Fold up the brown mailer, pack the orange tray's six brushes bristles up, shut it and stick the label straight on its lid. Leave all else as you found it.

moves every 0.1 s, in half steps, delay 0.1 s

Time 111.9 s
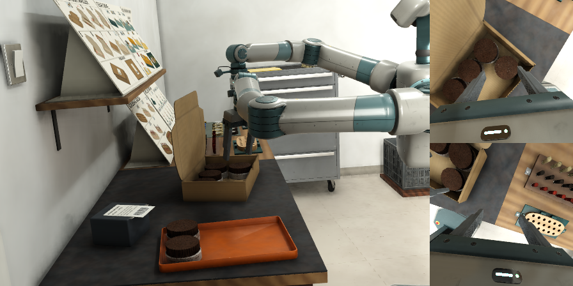C513 R520590718501600500479500598100e598528750 L510607657483596522581500559089e530556559

L454488381498490499500e502496400
L451492374498490499500e506500396
L451496374500490500500e511506396
L449496373500488500511e515504402
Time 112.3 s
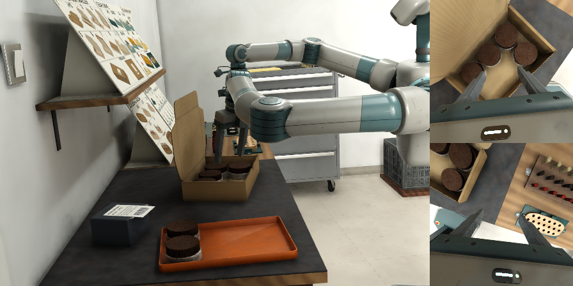C513 R520590718501600500479500598100e598527751 L501605636482596521577500564089e531556540

L451498374500490500500e518504403
L451496374498490499500
L451494374500490500500
L451496374500488500500
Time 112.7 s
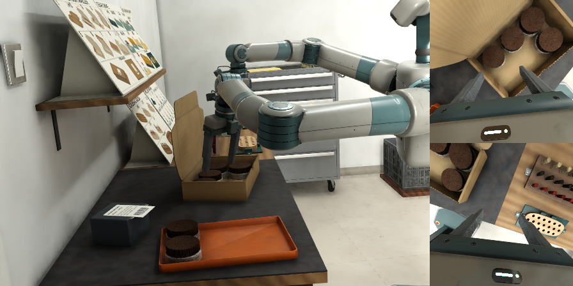C513 R520590718501600500479500598100e598528750 L494604618481596520573500568100e534556527

L449498373500488500500
L448496375497488501500
L452498374497490501500e530502432
L455500373499490502500e531502435
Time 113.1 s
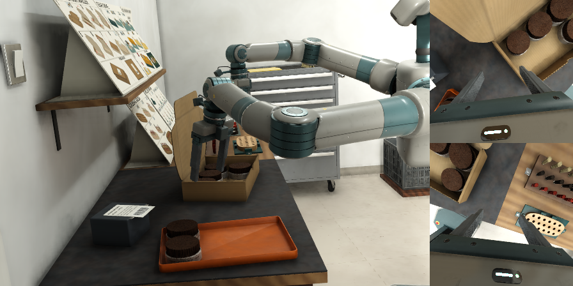C513 R520590717501600500479500598100e598527751 L484605593480596518568500573100e541557509

L460506373e534506432
L464512373500496500500e535510435
L467518372e535508439
L469520371
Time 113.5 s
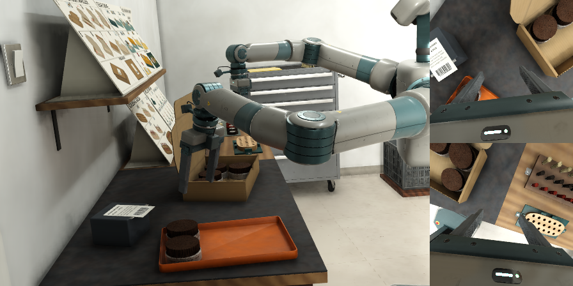C513 R520590717501600500479500598100e598527751 L478606574479596518566500575100e546558500

L471522372
L471522372
L471522372
L472520379
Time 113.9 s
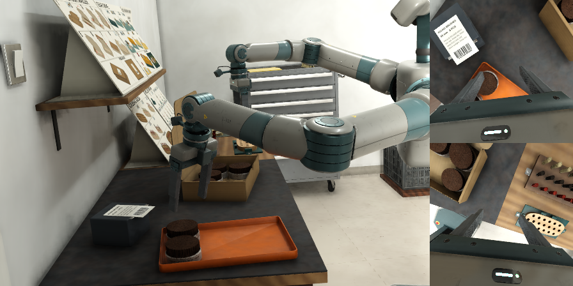C513 R520590717501600500479500598100e598528751 L472611549480596518566500575100e554560488

L483514414
hold
hold
hold
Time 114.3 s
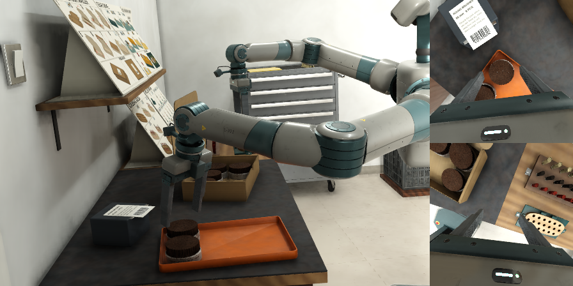C513 R520590717501600500479500598100e598528751 L469613538480596518566500575100e557561485

hold
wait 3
L501496503
hold
hold
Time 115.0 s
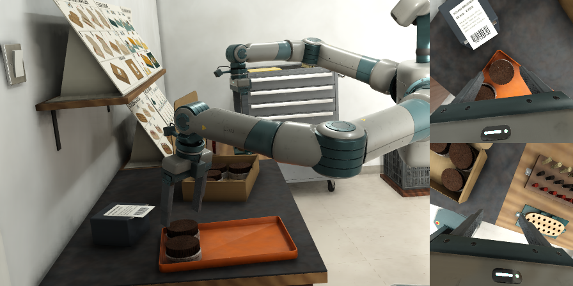C513 R520590717501600500479500598100e598528750 L469613538479596518566500575100e557561485

hold
L502526501
L502552501e499518502
L503558499e503518499
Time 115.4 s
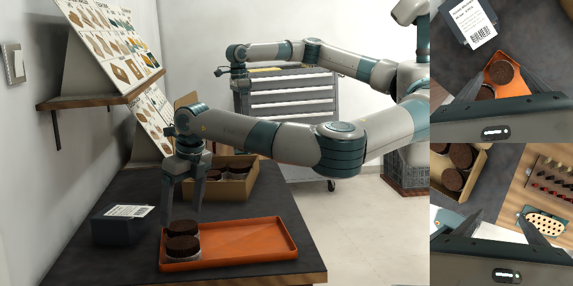C513 R520590717501600500479500598100e598528750 L469615538479596518566500575100e557562485

L500536500
L502512501
hold
hold
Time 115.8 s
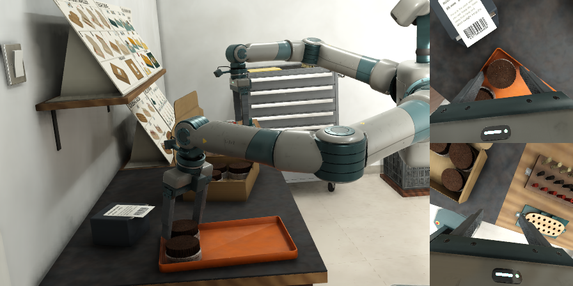C513 R520590717501600500479500598100e598528750 L469621538479596518566500575100e558564485

L502498501500500500472
hold
L502498501
hold
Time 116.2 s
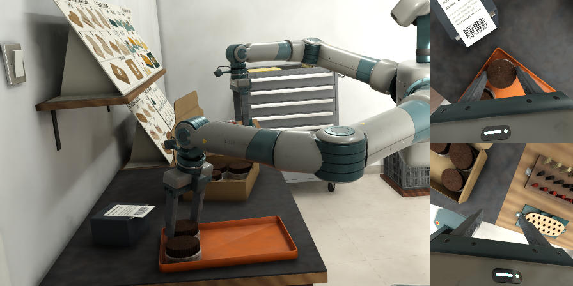C513 R520590717501600500479500598100e598528750 L469621538479596518566500575079e558564485

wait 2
L502494501500500500490
L502490501
L502464501
L502424501
L502412501
L504434502
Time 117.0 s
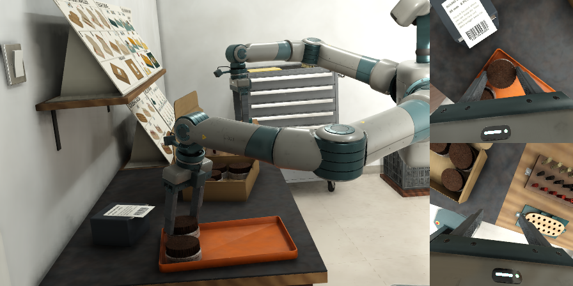C513 R520590717501600500479500598100e598528750 L469617538479596518566500575079e557562485

hold
hold
hold
hold
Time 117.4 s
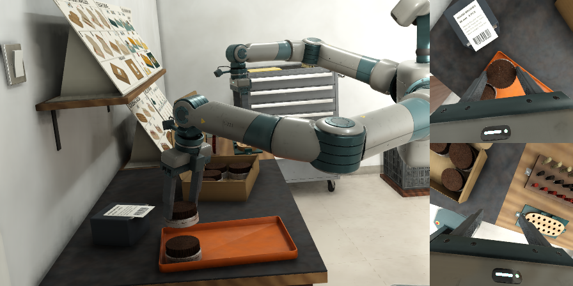C513 R520590717501600500479500598100e598528750 L469609538479596518566500575079e557559485

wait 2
L511488544499502502500
L522478588
L532468626499504502500e464488543
L534466633500506500500e458484556
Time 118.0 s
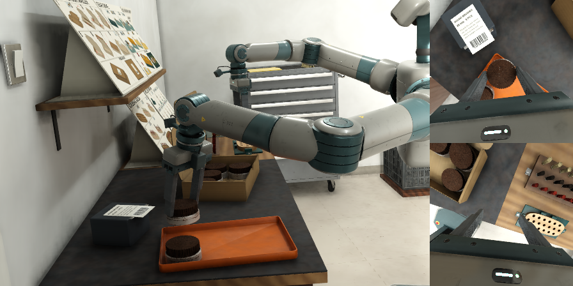C513 R520590717501600500479500598100e598528750 L471607547479596518566501575079e554559489

L535466633501506498500e459482559
L535468633501506498500
L538470632500506500500
L543474630500508500500
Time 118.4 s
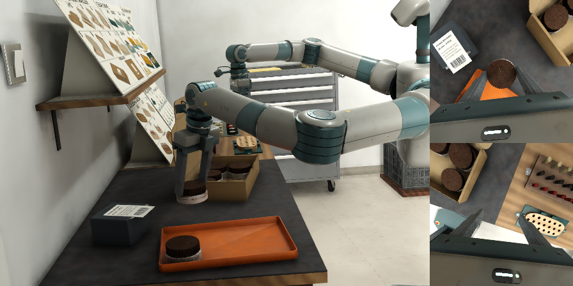C513 R520590717501600500479500598100e598528750 L476602570480596518569501573079e547556499

L549482628502510501500
L556488627503510499500e467490566
L561492625501512498500e468492569
L564496624500512500500e467496575
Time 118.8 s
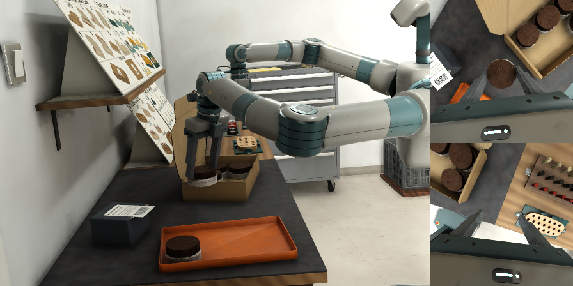C513 R520590717501600500479500598100e598528750 L483599589480596519572501570079e542555507

L564498624500512500500e468500578
L564500624500512500500e470498583
L564498624501512498500
L565498625500512500500
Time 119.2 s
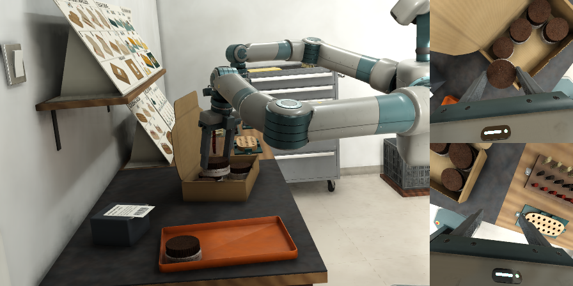C513 R520590718501600500479500598100e598527751 L495599614482596520577501564079e535553524

L565496625502512501500
L563498619502512501500
L548506604
L529518583
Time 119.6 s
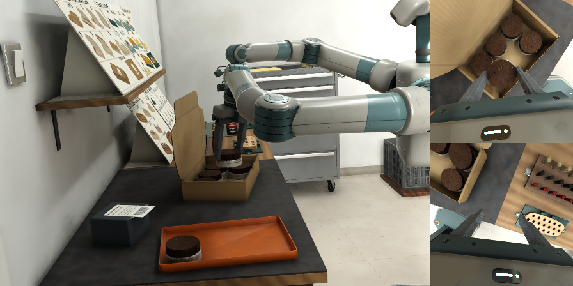C513 R520590718501600500479500598100e598527751 L505599635483596522581501558079e532553541

L512538551e494516548
L506554522
L502566505
L502574496
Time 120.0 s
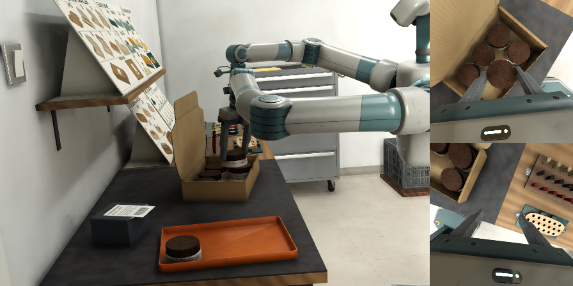C513 R520590718501600500479500598100e598528750 L508606644484596522582501557079e531557546

L502574496
L502566496
L503548499
L503528499500500500510
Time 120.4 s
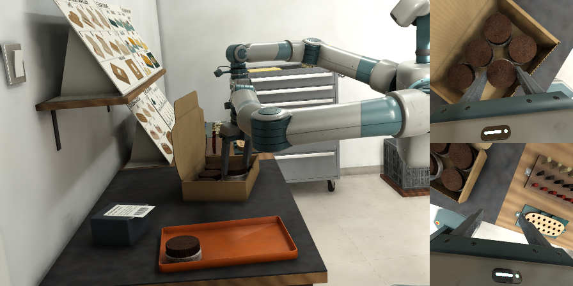C513 R520590718501600500479500598100e598528750 L507618644484596522582500557079e531563545

hold
hold
hold
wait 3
L501498498
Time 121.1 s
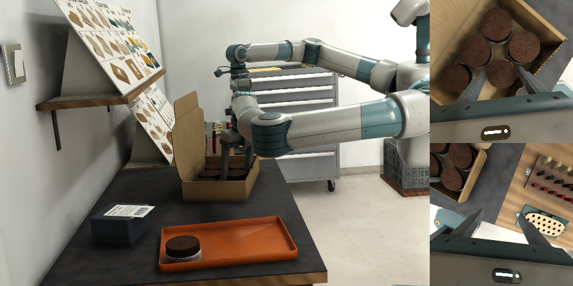C513 R520590718501600500479500598100e598528750 L508621644484596522582500557089e531565545

L502498496
hold
hold
L501498498
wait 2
L501458494
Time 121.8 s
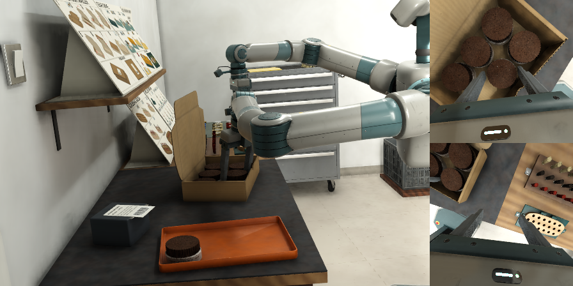C513 R520590718501600500479500598100e598528750 L507622644484596522582500557089e531565545

L497420486
L488402467500498500500
L484420443500494500500e505456459
L472450414500490500500e510470432
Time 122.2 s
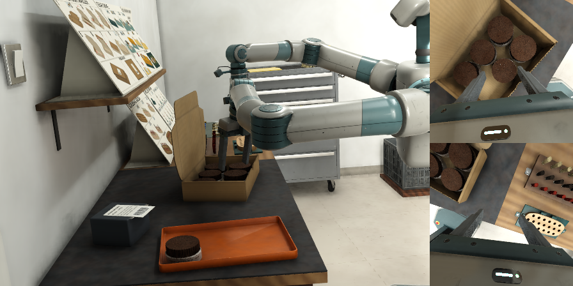C513 R520590718501600500479500598100e598528750 L506610641484596522582501558089e531560544

L463472390500486500500
L459488375500486500500
L457494370500486500500
L457496370500486500500
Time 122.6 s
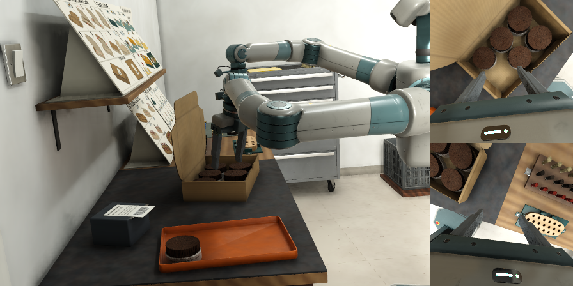C513 R520590718501600500479500598100e598528750 L499605619482596521576501565089e535556525

L457496370500484500511
L458496370498484499500e533502414
L459496369498484499500e539496417
L459496369500486500500
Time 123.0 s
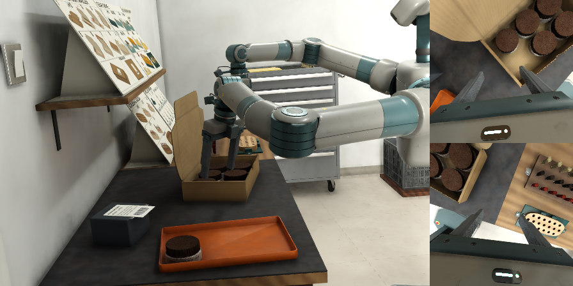C513 R520590718501600500479500598100e598527751 L492604597480596519570500571100e541557509

L459500369500488500500
L461502369500492500500
L466506369
L468512368e543506436
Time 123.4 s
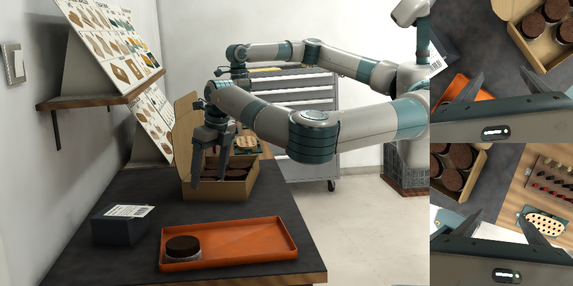C513 R520590717501600500479500598100e598528750 L485605574479596518566500575100e549558495

L470512369
L470512369499498502500
L470514369
L470514369
